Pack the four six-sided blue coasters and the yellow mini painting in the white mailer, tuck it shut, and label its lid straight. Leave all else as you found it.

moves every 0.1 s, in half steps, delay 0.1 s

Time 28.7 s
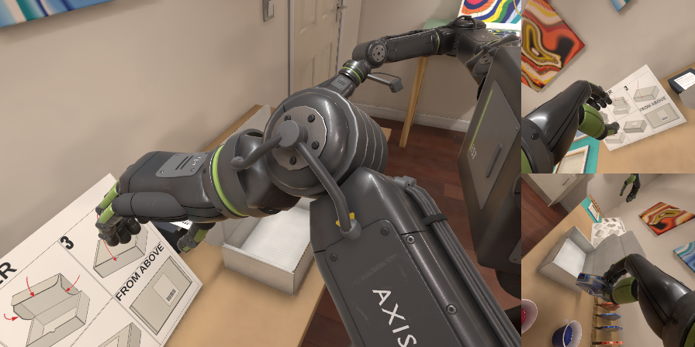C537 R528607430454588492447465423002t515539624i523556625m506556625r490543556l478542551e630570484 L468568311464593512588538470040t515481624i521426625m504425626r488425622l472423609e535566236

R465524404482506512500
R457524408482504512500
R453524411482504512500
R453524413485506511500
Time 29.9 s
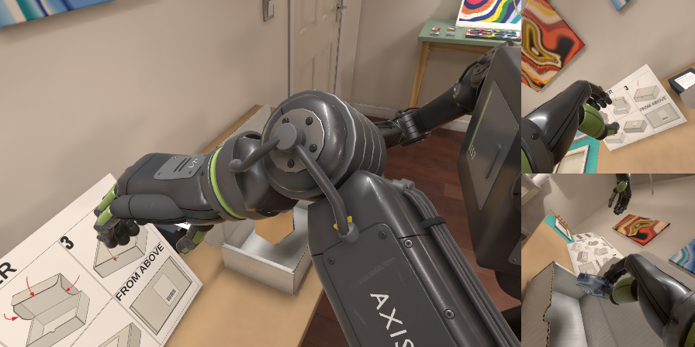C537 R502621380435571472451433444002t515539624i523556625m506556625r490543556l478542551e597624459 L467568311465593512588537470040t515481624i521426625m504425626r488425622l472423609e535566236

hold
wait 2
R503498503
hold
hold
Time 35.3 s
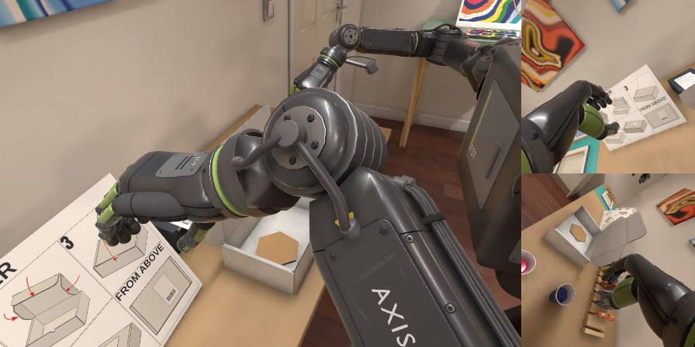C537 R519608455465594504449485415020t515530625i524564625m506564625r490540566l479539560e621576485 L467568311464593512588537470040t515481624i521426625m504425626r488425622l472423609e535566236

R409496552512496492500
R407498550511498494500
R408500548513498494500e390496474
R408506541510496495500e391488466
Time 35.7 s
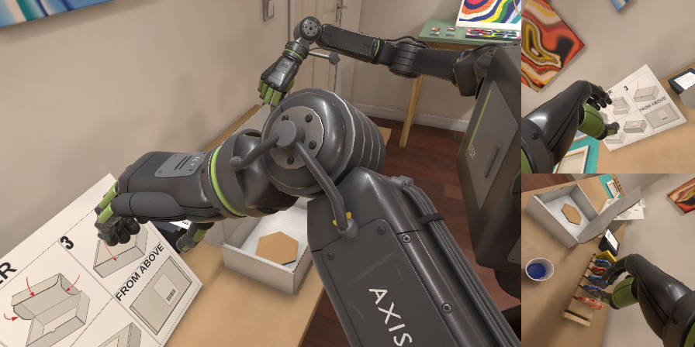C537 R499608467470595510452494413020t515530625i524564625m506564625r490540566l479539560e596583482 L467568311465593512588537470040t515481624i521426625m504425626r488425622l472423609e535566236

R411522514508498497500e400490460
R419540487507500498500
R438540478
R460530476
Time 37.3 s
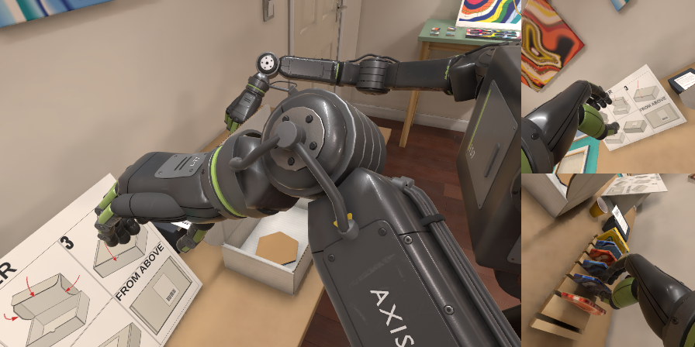C537 R476632467472595514453500412020t515530625i524564625m506564625r490540566l479539560e571589469 L467568311465593512588537470040t515481624i521426625m504425626r488425622l472423609e536566236

R503514499
hold
hold
Rt500506500i500495500m500496500
hold
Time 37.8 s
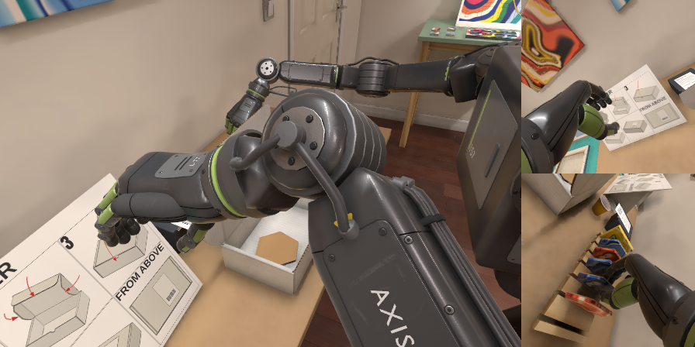C537 R476635467473595514453500412019t515530625i524564625m506564625r490540566l479539560e570590469 L467568311465593512588537470040t515481624i521426625m504425626r488425622l472423609e536566236

Rt500506500i500494500m500496500
Rt500506500i500494500m500495500
Rt500505500i500494500
Rt500505500i500494500m500495500
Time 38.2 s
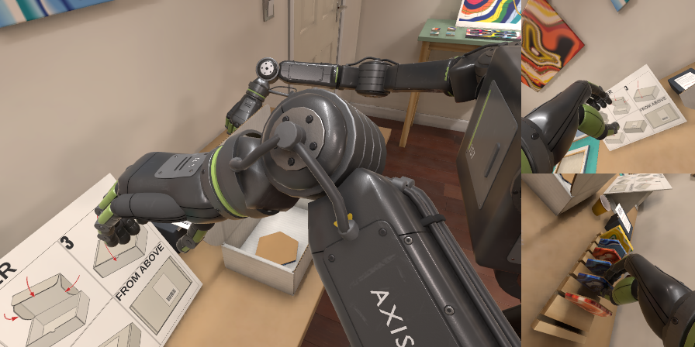C537 R476635467473595514453500412006t515537625i524557626m506558625r490540566l479539560e570590469 L467568311465593512588537470040t515481624i521426625m504425626r488425622l472423609e536566236

Rt500501499i499499499m500495500
Rt501509497i499496498m500498499
R502500501t502518494i498492497m500495497r500500497l500500498
Rt503526490i498488496m499492495l501500497
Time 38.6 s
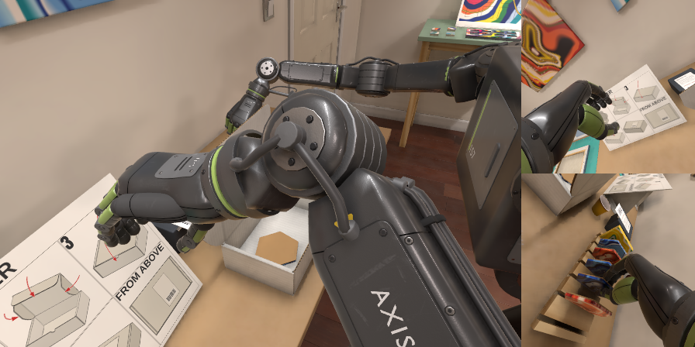C537 R476635467473595514453500412003t515537625i524555626m506556626r490540566l479539560e570590469 L467568311465593512588537470040t515481624i521426625m504425626r488425622l472423609e536566236

Rt503525490i497487495m499490495r500500497
Rr500500497l501501497
Rr500500497
Rr500500497l500500498
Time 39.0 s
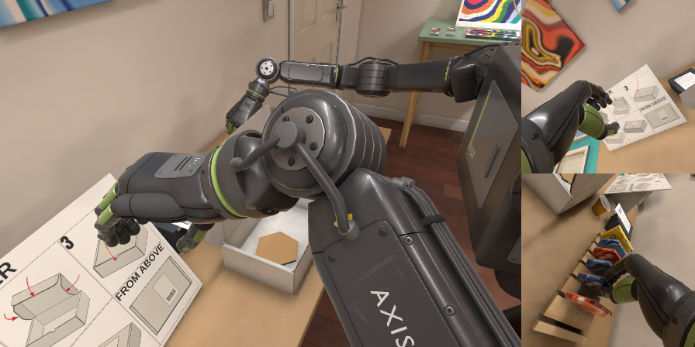C537 R476635467473595514453500412002t515539625i524555626m506556625r490540562l479540556e570590469 L467568311465593512588537470040t515481624i521426625m504425626r488425622l472423609e536566236

Rr500500497l500500498
R502494501
R502472501r500501497l500501498
R503444499
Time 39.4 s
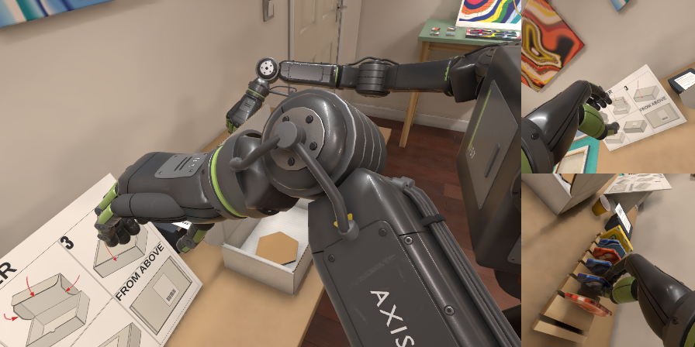C537 R476634467473595514453500412002t515539625i524555626m506556625r490540559l479540553e570590469 L467568311465593512588537470040t515481624i521426625m504425626r488425622l472423609e536566236

R504416500
R506402500r500501499l500501498
R516400508e503452514
R534412518
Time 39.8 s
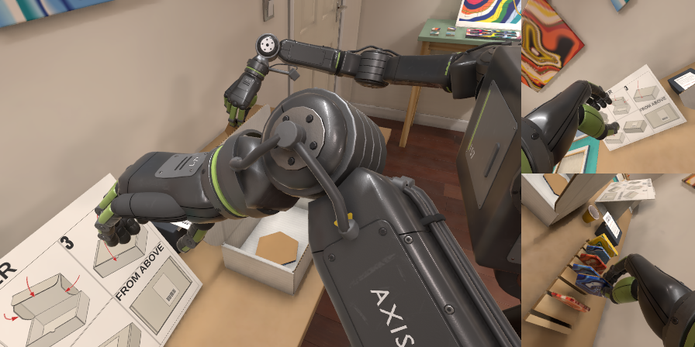C537 R476616467472595514453500412002t515539625i524555626m506556625r490541557l478541551e570584470 L467568311465593512588537470040t515481624i521426625m504425626r488425622l472423609e536566236

R562440522497500501500m499490494r499501499
R585470518495502502500
R595490494491504505500
R594496464489504506500
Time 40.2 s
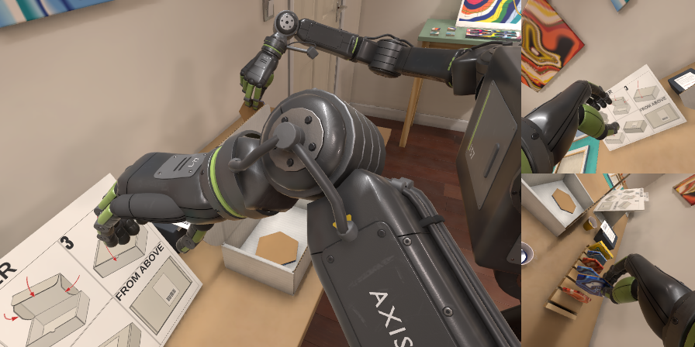C537 R490605471471595513452497412002t515539625i524555626m506556625r490542556l478542551e581580478 L467568311465593512588537470040t515481624i521426625m504425626r488425622l472423609e536566236

R593498450488502508500e609504528
R591500448486502508500
R592500446486504508500
R588502445486504508500
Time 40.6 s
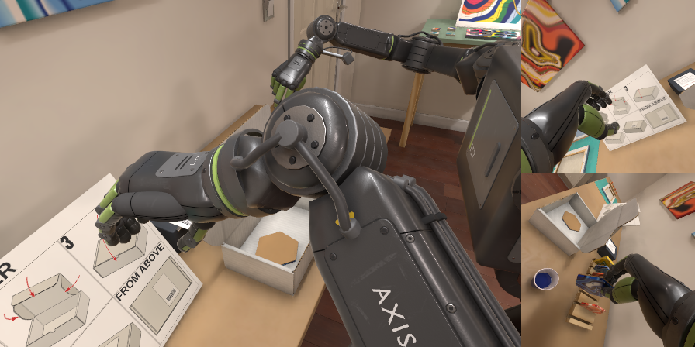C537 R510605460466594506450487414002t515539625i524555626m506556625r490542556l478542551e605581484 L468568311464593512588537470040t515481624i521426625m504425626r488425622l472423609e536566236

R582504438484504509500
R573506430483504510500
R554510418482504512500
R534514408480506512500
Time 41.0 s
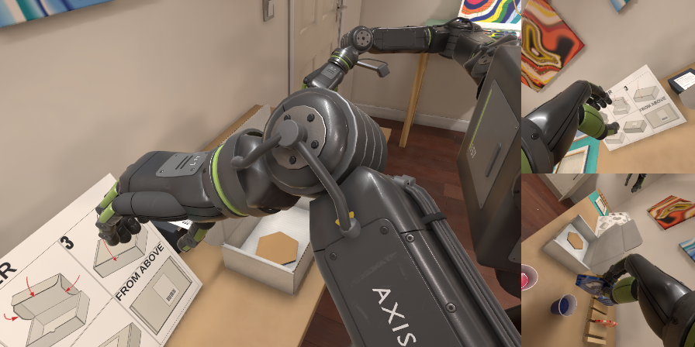C537 R527606446459591497448474418002t515539625i524555626m506556625r490542556l478542551e628572484 L468568311464593512588538470040t515481624i521426625m504425626r488425622l472423609e535566236

R508518404480506512500
R488520405482506512500
R469522408482506512500
R460520411483504510500
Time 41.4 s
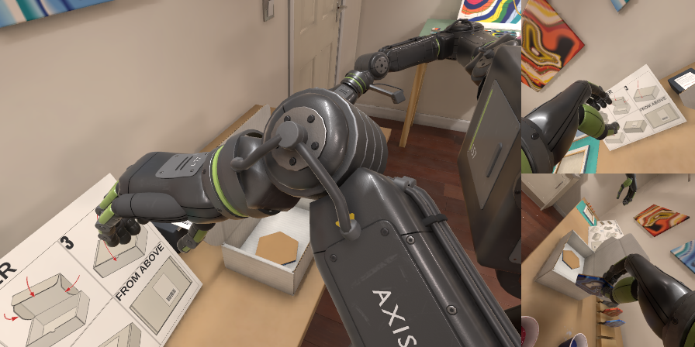C537 R527611425450586488447459426002t514539625i524555626m506556625r490542556l478542551e630572484 L468568311465593512588537470040t515481624i521426625m504425626r488425622l472423609e535566236

R455520411483504510500
R455520413485506511500
R455520413485506511500
R454520415485506511500
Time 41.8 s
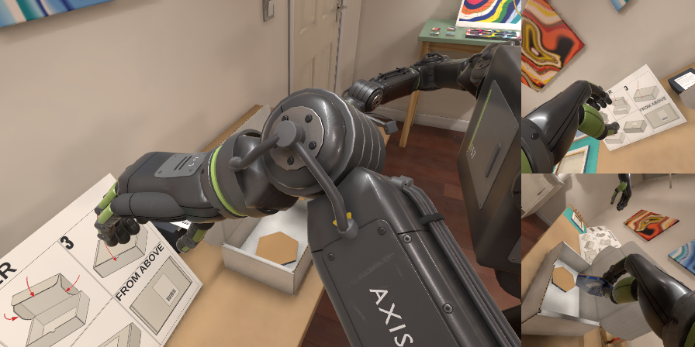C537 R516615405443580479449446433002t514539625i524555626m506556625r490542556l478542551e615593481 L467568311465593512588537470040t515481624i521426625m504425626r488425622l472423609e535566236

R455520418487506512500
R455520422487506510500
R465518437488506508500
R477514454491504505500
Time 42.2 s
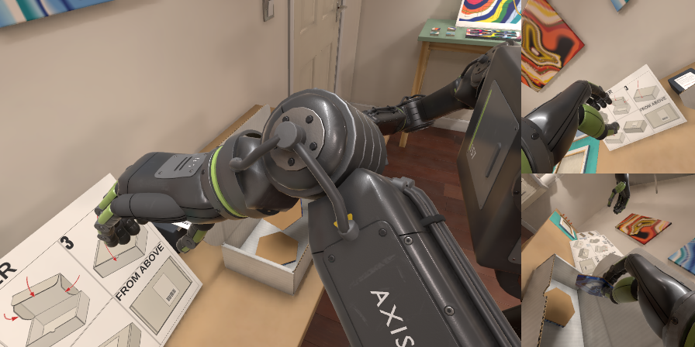C537 R506620387437573473451436442002t514539625i524555626m506556625r490542556l478542551e602617466 L467568311465593512588537470040t515481624i521426625m504425626r488425622l472423609e535566236

R489506479497502503500
hold
hold
hold
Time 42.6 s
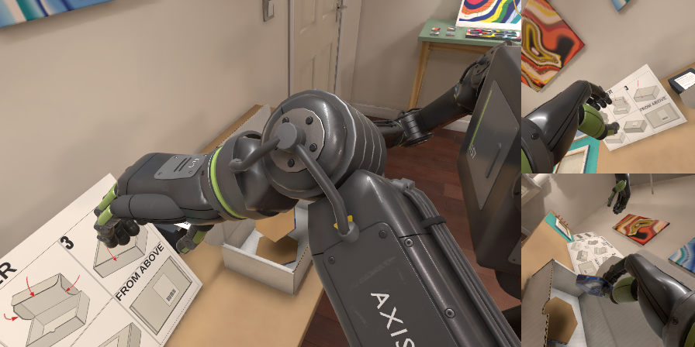C537 R503621382435571472451433444002t514539625i524555626m506556625r490542556l478542551e599624458 L467568311465593512588537470040t515481624i521426625m504425626r488425622l472423609e535566236

R499524497499500502500
R495550491
R495556490
R496550494
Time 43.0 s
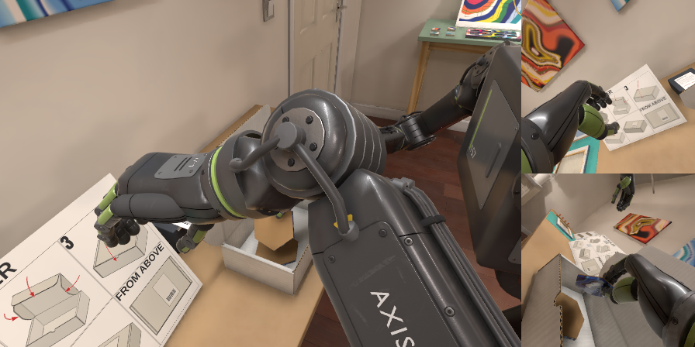C537 R502628381435570472451433444002t514539625i524555626m506556625r490542556l478542551e601626457 L467568311465593512588537470040t515481624i521426625m504425626r488425622l472423609e535566236

R499540497
R500528500t503518493i498490496m500492496
R502514501t501506498i499497499m500497499
Rt500499500i500501500m500501500
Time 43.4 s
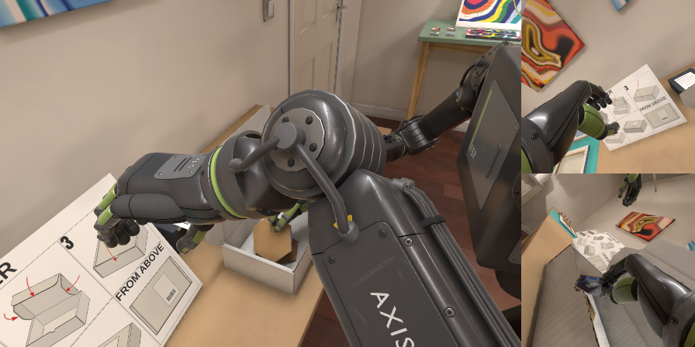C537 R501637380435570472451433444002t514539625i525555626m507556625r490542556l478542551e602628454 L467568311465593512588537470040t515481624i521426625m504425626r488425622l472423609e535566236

Rt500497500i500504500m499503500
Rt500496500i500505500m500505500
Rt500493499i500507499m500507500r500500503l500498504
Rt501495499i499504499m500502500r500499503l500499503
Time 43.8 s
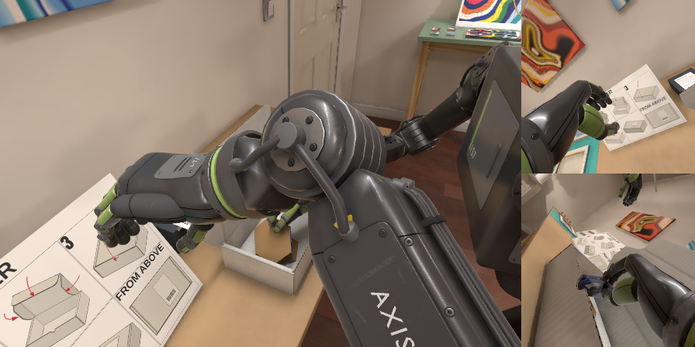C537 R501637380435570472452433444011t514534625i524559626m506561625r490542556l478542551e603628454 L467568311465593512588537470040t515481624i521426625m504425626r488425622l472423609e535566236

Rt501498500i499502500r500498507l501498506
R504498501501500498500t501495500i500506500m500504500r500500504l501499503
R505506504504500495500t500488500i500512500m500512500r500500503
R508514507509500495500t500487499i500511500r500500502l500500502
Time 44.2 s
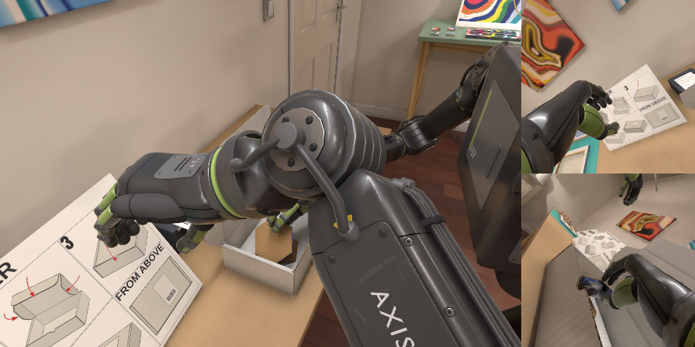C537 R501637380435571472451434444022t515528625i524565625m506565625r490541562l478539556e602628454 L467568311465593512588537470040t515481624i521426625m504425626r488425622l472423609e535566236

R509518510509500493500r500500502
R511514511509500493500r500500502
R512512513507500494500t500499500r500500502l501500502
R514512514506500496500
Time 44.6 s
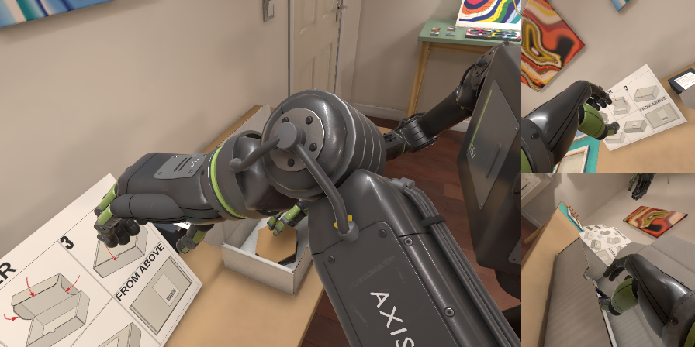C537 R503641382439576477448440439043t515516624i524574625m506574625r490541564l478539558e602627456 L467568311465593512588537470040t515481624i521426625m504425626r488425622l472423609e535566236

R516512515506500496500t500501501r500499501
R516510515507500494500t500502500
R514508514504500495500t500503500
R514508514504500495500
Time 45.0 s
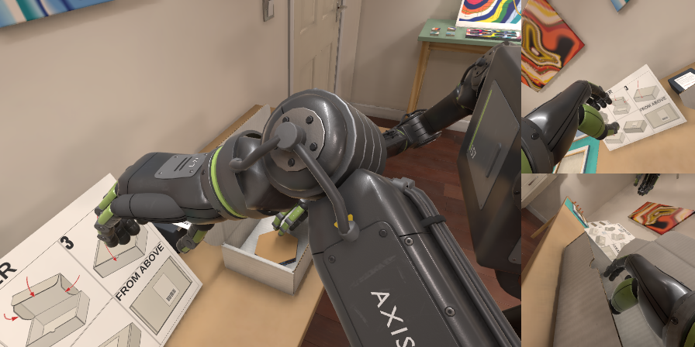C537 R506644385442579481445445437042t515517624i524574625m506574625r490540566l479539560e604625458 L467568311465593512588537470040t515481624i521426625m504425626r488425622l472423609e535566236

R509506510503500497500
Rt500501500
hold
hold
R506472502
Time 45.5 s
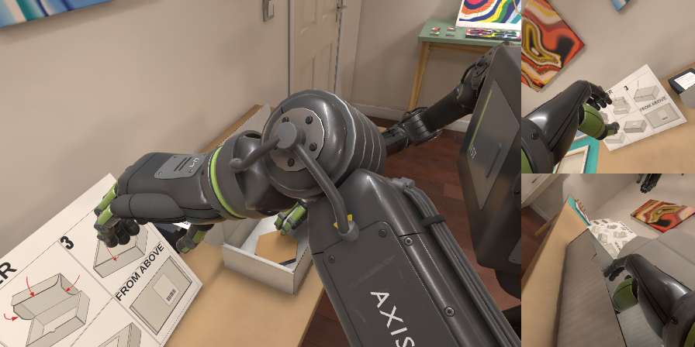C537 R507645387444581482444447436040t515519624i524574625m506574625r490540566l479539560e605624460 L467568311465593512588537470040t515481624i521426625m504425626r488425622l472423609e535566236

R507444505
R510420508
R512406513t500505500i500494500m500495500
R518404526503498499500t500510500i500490500
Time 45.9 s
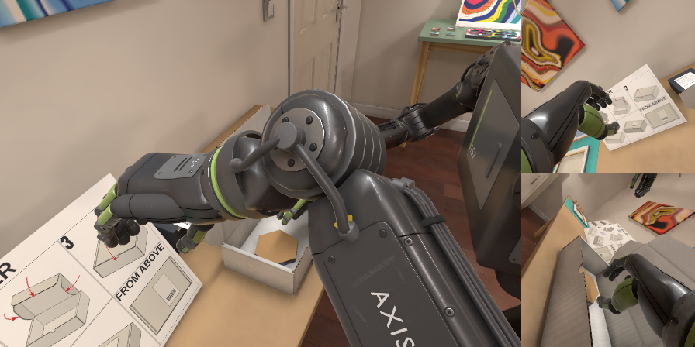C537 R508635388444581482444447436040t515519624i524574625m506574625r490540566l479539560e604621463 L467568311465593512588537470040t515481624i521426625m504425626r488425622l472423609e535566236

R524414542506498496500i500495500m500495500
R536438561509496495500t500504500i500495500m500495500
R545460578509494493500t500502500m500495500
R547472587512494492500t500504499i500496499m500498499l500500499
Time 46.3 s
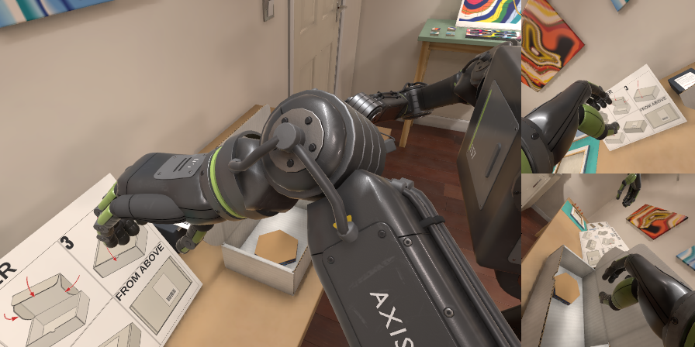C537 R513617397446583485444451433024t515528624i524567625m506568625r490540566l479539560e604607474 L467568311465593512588537470040t515481624i521426625m504425626r488425622l472423609e535566236

R547478589513494490500t500501500i500499500m500498500l500499500
R545482589513494490500t500506498i499496499m500497499r500500499l500500499
R542484590514494491500t500498500i500501500m500501500r500500501l500500501
R535484591514494491500t500506499i500497499m500498499r500500499l500500499
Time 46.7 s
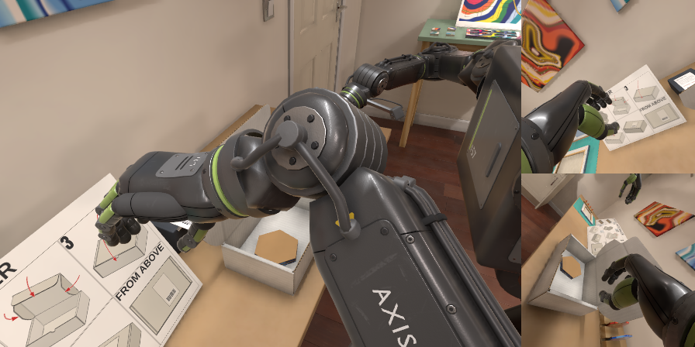C537 R524612416452587490444462426018t515531624i524563625m506564625r490540565l479539559e620584484 L468568311464593512588538470040t515481624i521426625m504425626r488425622l472423609e536566236

R526484592513492488500t500497501i500502501m500501501r500500501l500500501
R508484595513492488500i500502501
R487484594514492491500
R463488589514494491500
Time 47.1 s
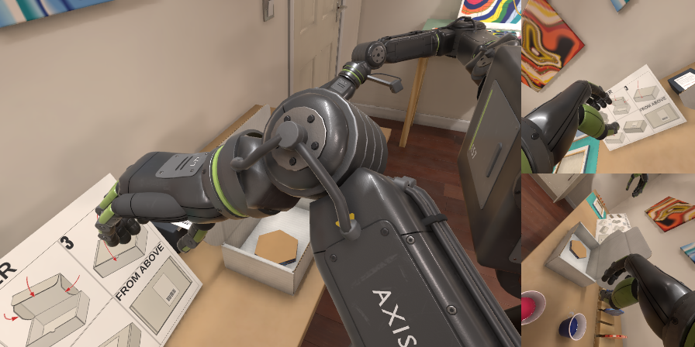C537 R529609437459591498446474420018t515531624i523563625m506564625r490540566l478539560e630571484 L468568311464593512588538470040t515481624i521426625m504425626r488425622l472423609e535566236

R443492579514494491500
R427496566513494490500
R418498556512496492500e394542495
R413498552511498494500e390524489
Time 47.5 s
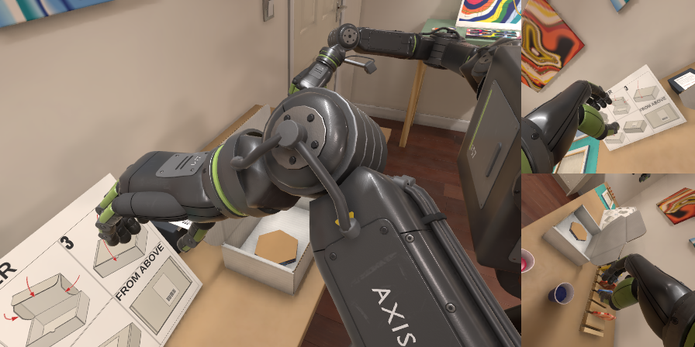C537 R518608455465594504449485415020t515529624i524564626m506565625r490540566l478539560e617580485 L468568311464593512588537470040t515481624i521426625m504425626r488425622l472423609e535566236

R412496549511498494500
R411498545511496494500
R409502539510496495500
R407512517510498495500
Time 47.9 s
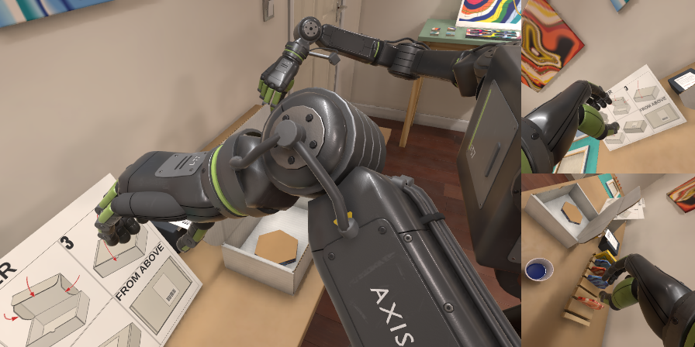C537 R499608467470595510451494413020t515529624i524564626m506565625r490540566l478539560e593584481 L467568311464593512588537470040t515481624i521426625m504425626r488425622l472423609e536566236

R409522490508498497500
R418530461
R432532443504502500500
R450528446504502501500
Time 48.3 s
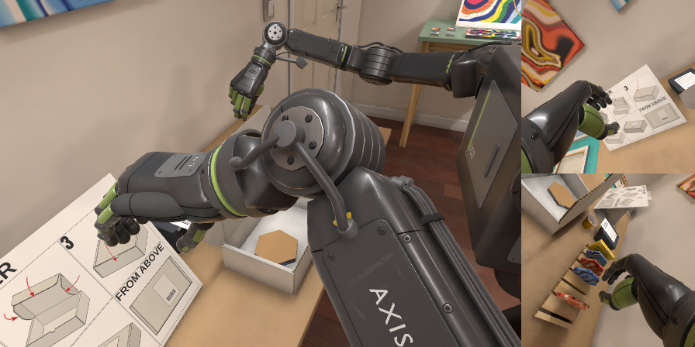C537 R479612466473595513453498412020t515529624i524564626m506565625r490540566l478539560e572583472 L467568311465593512588537470040t515481624i521426625m504425626r488425622l472423609e536566236

R468520462
R486510482
R498502495
hold
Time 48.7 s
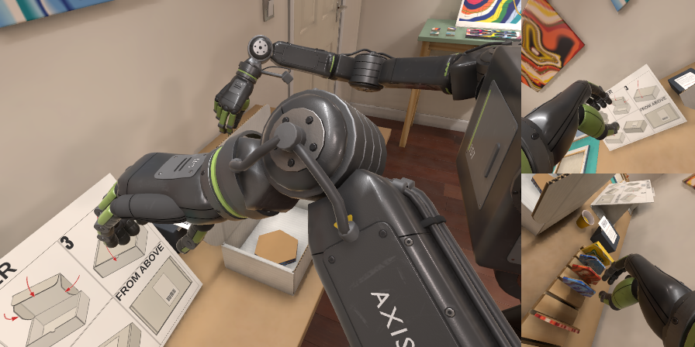C537 R471617458473595514453500412020t515529624i524564626m506565625r490540566l478539560e565585467 L467568311465593512588537470040t515481624i521426625m504425626r488425622l472423609e536566236

hold
R502518501
R502538501
R504546500e504514500
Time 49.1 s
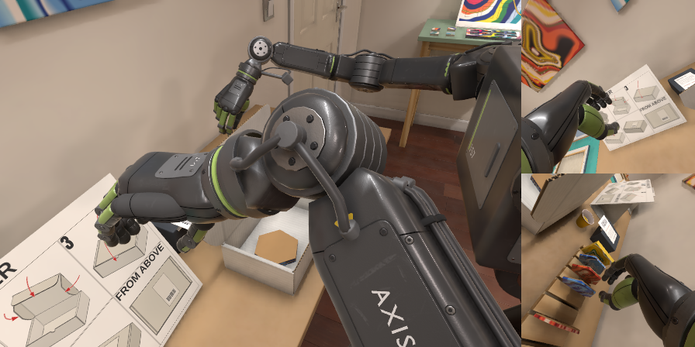C537 R471619458472595514453500412020t515529624i524564626m506565625r490540566l478539560e565585467 L467568311464593512588538470040t515481624i521426625m504425626r488425622l472423609e536565236

R504544500
R504540501
R503534499
R503528499
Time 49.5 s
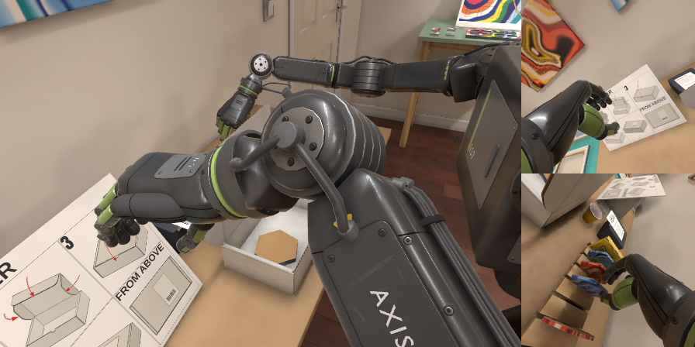C537 R471629458473595514453500412020t515529624i524564626m506565625r490540566l478539560e567589466 L467568311465593512588537470040t515481624i521426625m504425626r488425622l472423609e536566236

R503526499
R502514501
hold
hold
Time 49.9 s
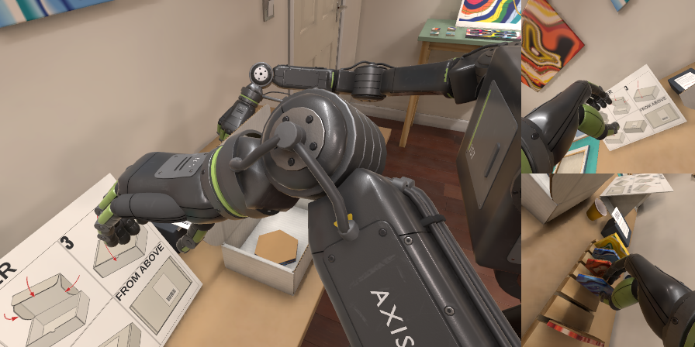C537 R471634458473595514453500412020t515529624i524564626m506564625r490540566l478539560e567592465 L467568311465593512588537470040t515481624i521426625m504425626r488425622l472423609e536566236

Rt500504500i500494500m500495500
hold
Ri500494500m500495500
Rt500503501i500494500m500495500
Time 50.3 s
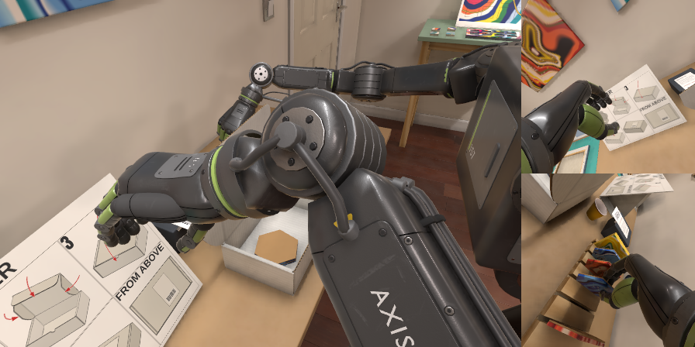C537 R471635458472595514453500412012t515532624i524559626m506560625r490540566l478539560e567592465 L467568311465593512588537470040t515481624i521426625m504425626r488425622l472423609e536566236

Rt500503501i500494500m500495500
Rt500504500i500493500m500495500
Rt500506500i500496500m500495500
Rt500507498i499496498m500498499l501500499
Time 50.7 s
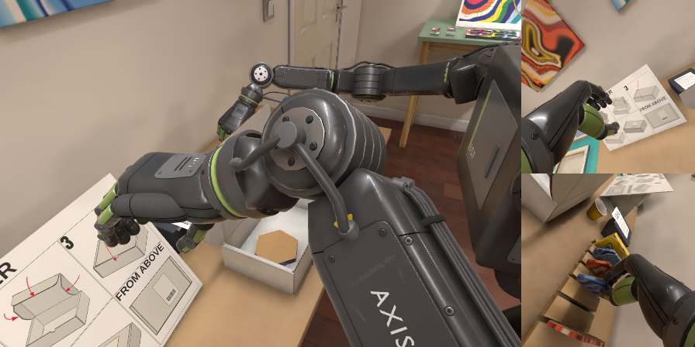C537 R471634457472595514453500412005t515535625i524554627m506555626r490540566l478539560e567592465 L467568311465593512588537470040t515481624i521426625m504425626r488425622l472423609e536566236

Rt501515494i498492496m500495496r500500497l501500497
Rt502523490i497489494m499491494
Rt503525489r500500497l501500497
Ri497489494r500500497l501500497
